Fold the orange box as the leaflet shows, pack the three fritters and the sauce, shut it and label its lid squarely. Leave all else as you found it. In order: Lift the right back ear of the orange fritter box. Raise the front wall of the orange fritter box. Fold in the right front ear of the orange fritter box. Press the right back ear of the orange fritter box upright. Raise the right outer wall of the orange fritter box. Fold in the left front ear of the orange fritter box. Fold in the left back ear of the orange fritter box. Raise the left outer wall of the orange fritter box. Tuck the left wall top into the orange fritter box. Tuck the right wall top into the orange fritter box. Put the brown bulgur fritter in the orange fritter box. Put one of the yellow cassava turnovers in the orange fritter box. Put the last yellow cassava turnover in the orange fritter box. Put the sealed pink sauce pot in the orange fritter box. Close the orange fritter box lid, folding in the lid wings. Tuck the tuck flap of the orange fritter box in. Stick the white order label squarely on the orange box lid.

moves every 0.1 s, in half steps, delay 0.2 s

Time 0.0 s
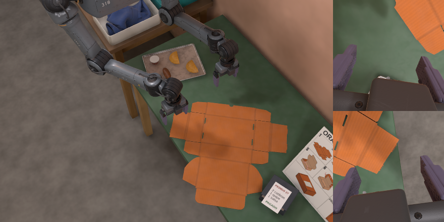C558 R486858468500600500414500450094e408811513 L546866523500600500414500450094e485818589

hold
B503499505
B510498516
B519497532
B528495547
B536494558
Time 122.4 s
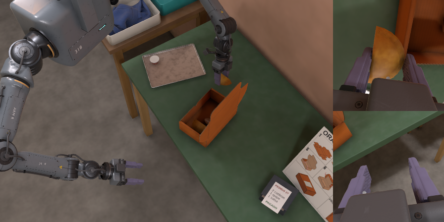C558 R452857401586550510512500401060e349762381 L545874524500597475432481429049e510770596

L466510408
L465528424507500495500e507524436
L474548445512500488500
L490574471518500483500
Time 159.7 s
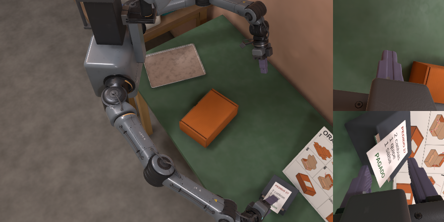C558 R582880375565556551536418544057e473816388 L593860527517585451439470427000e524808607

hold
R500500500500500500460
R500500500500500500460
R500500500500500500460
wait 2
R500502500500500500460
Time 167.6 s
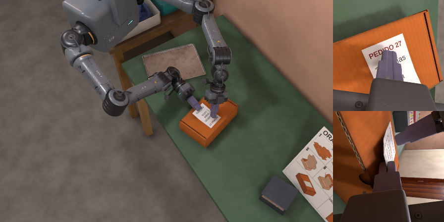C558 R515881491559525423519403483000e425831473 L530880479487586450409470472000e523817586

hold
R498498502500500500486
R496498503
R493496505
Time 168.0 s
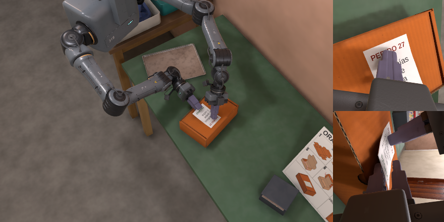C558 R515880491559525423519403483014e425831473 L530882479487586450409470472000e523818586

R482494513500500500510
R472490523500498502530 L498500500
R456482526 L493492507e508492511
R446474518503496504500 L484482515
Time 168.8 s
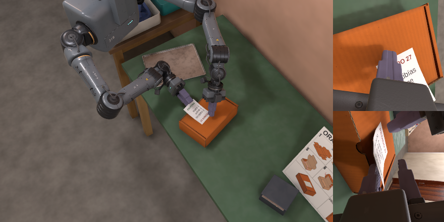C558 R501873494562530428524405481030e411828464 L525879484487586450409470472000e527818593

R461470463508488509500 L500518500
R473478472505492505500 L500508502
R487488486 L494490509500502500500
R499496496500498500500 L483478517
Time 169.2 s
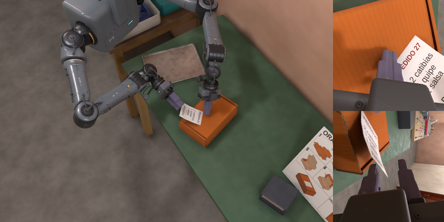C558 R492866486566539436533408478030e391832459 L523882486487585450409469472000e528820594

L471482528
L462496535
L472510525
L491518508e503502508
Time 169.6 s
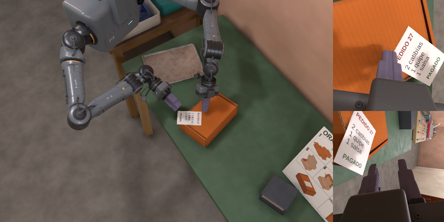C558 R490865484567540438534409478030e386834458 L518879490487585450409470473000e530821600

L500518498e500502500
Re502496500 L502512498
L500508500
hold
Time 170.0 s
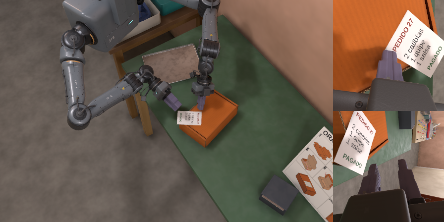C558 R490865484567540438534409478030e386834458 L516882492486585450409470473000e531822601

hold
hold
L500480502
L505458505500500500540
L525446516
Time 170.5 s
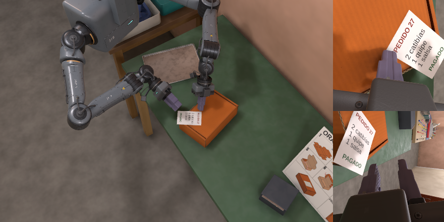C558 R490865484567540438534409478030e386834458 L516883492486585450409469473000e531822601

L548448530
L566456541
L580468550
L585472554
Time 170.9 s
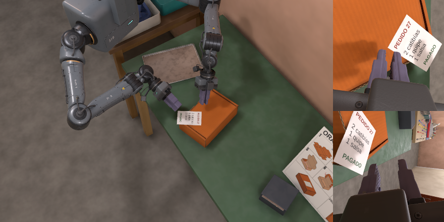C558 R490865484567540438534409478030e386834458 L523871497486585450409469473025e534816607

L585474554
L585474554e513474538
L583474552e510472535
L567480543
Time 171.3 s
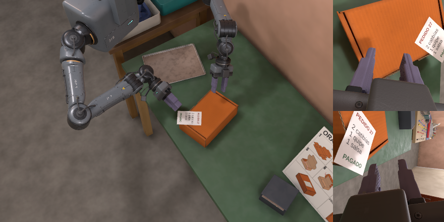C558 R490865484567540438534409478030e386834458 L542865509486585450409469473040e537812616

L546486530
L523492514
hold
L500500500
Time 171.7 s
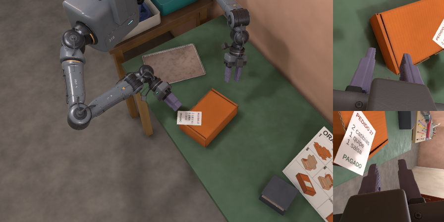C558 R490865484567540438534409478030e386834458 L554861517486585450409469473040e537809620

hold
R500500500500498500510 L498502498500500500460
R496506503500490498500 L481512485
R493512505500482498500 L462520472
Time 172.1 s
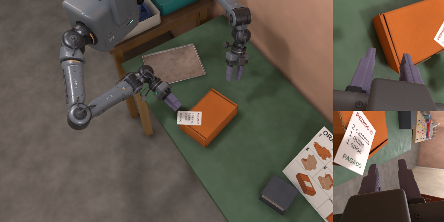C558 R490865484568540438534409478030e386834458 L555860518486585450409469473040e537808620

R491514504502480498500 L457522467
R493516507502480498500e510402490 L462520472
R495516507502482498500e526396497 L465518474
R493518507502482500500e531402504 L465518474
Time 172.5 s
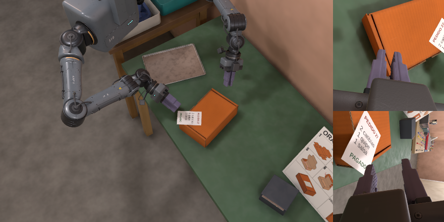C558 R489867485575539447535408482040e384821455 L547865512486585450409469473005e537811618

R488518502502480500500e524424508 L462520472
R486518501502478498500e500472502 L460526473
R486518503502478498500e471512497 L463530474
R489516506502480498500e454530492 L470536479
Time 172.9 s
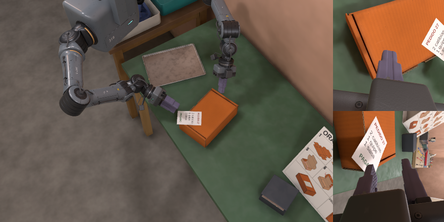C558 R488871486583538460536408487040e391800456 L539869506486585450409469473000e536814614

R491516508501478496500e447534489 L477536484
R491516506501478496500e444532492 L488532490
R489516506502478498500e443526498 L495530497
R489516506502478498500e445522498 L500526500
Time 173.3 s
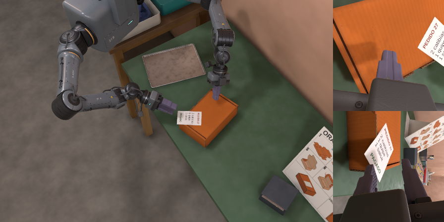C558 R485874488590536475535407492040e382805455 L533876502486585450409469473000e535818610

R491516506502478498500e449522499 L502520502
R493512505502482498500e464514503 L500518502
R494508503500488498500e478512500 L500512500
Re490508500
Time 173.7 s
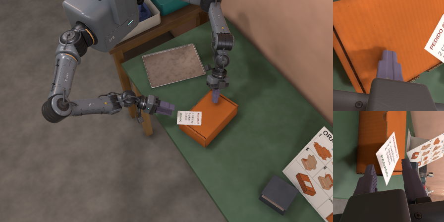C558 R483877489593535490535406496040e370810454 L533882502486585450409469473000e534821610

R498502500 L502506500
hold
hold
L500504500
hold
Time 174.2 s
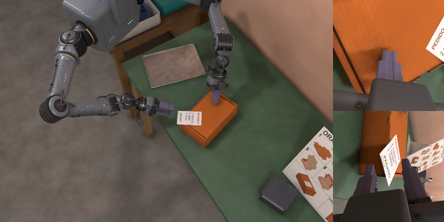C558 R482878489594534493534406498040e367812455 L533883502486585450409469473000e534821610

R502500500
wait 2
R524508498e516514499
R546514496502500500500e530528499
R544514498e529530501
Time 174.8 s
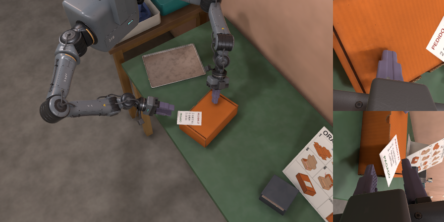C558 R483879489594534493534406498040e367812455 L533883502486585450409469473000e534821610

R530510499e514524501
R518508499e504520501
R508504499e496514501
R502498498
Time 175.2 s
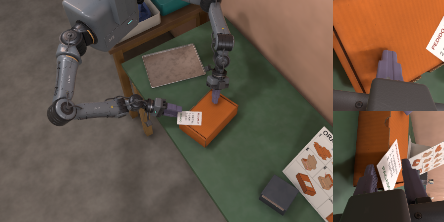C558 R492882489594534494534406497040e373817455 L533883502486585450409469473000e534821610

hold
R500500500
R500502500500500500460
hold
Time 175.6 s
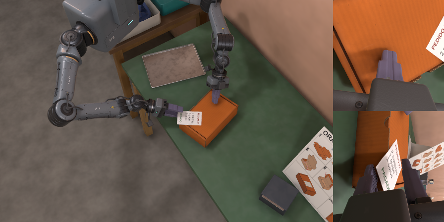C558 R493882488594534493534406497040e373819455 L533882502486585450409469473000e534822610

hold
hold
hold
hold
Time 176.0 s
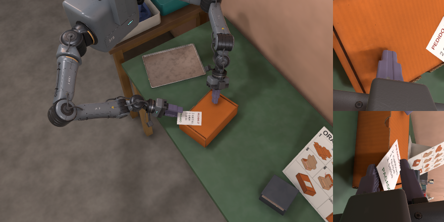C558 R493882488594534493534406497020e373819455 L533882502486585450409469473000e534822610

hold
hold
R500498500
R500490500
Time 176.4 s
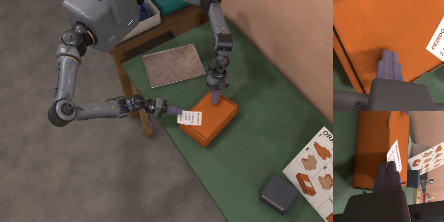C558 R493882488594534493534406497000e373819455 L533882502486585450409469473000e534822610

R500480500e486498501
R502472500e482500501
R506464499e488494500
R514450499e498480498
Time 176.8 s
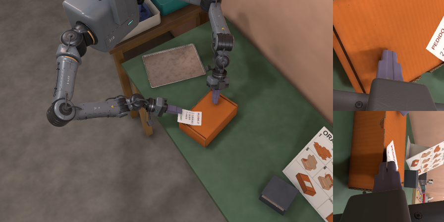C558 R493878488594534493534406497000e370819455 L533882502486585450409469473000e534822610

R520442498500502500500
R528444495500512498500
R533452494500522498500
R536464495498528498500
